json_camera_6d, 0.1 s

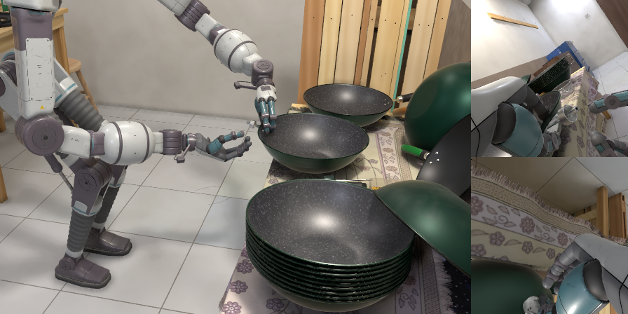R 25 -61 1749, 87 -39 -31, 49 53 70, 28, tips 21 34 154, 30 82 155, 6 82 154. L 109 -96 1752, 8 99 -7, -10 8 99, 4, tips 28 -55 151, 29 -93 155, 7 -64 149. Base. Camera 1347, 2 -89 -46
{"right": {"position": [0.025, -0.061, 1.749], "rotation": [0.107, 0.756, -0.646, 0.490, 0.525, 0.696], "gripper": 0.028, "thumb": [0.021, 0.034, 0.154], "index": [0.030, 0.082, 0.155], "middle": [0.006, 0.082, 0.154]}, "left": {"position": [0.109, -0.096, 1.752], "rotation": [-0.991, 0.077, -0.108, -0.102, 0.080, 0.992], "gripper": 0.004, "thumb": [0.028, -0.055, 0.151], "index": [0.029, -0.093, 0.155], "middle": [0.007, -0.064, 0.149]}, "base": [0.000, 0.000, 0.000]}

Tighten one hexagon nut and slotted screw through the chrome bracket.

{"right": {"position": [0.024, -0.060, 1.748], "rotation": [0.095, 0.736, -0.671, 0.483, 0.555, 0.677], "gripper": 0.028, "thumb": [0.021, 0.034, 0.154], "index": [0.030, 0.082, 0.155], "middle": [0.006, 0.082, 0.154]}, "left": {"position": [0.109, -0.096, 1.751], "rotation": [-0.991, 0.076, -0.108, -0.102, 0.079, 0.992], "gripper": 0.000, "thumb": [0.023, -0.059, 0.149], "index": [0.029, -0.094, 0.155], "middle": [0.007, -0.061, 0.148]}, "base": [0.000, 0.000, 0.000]}
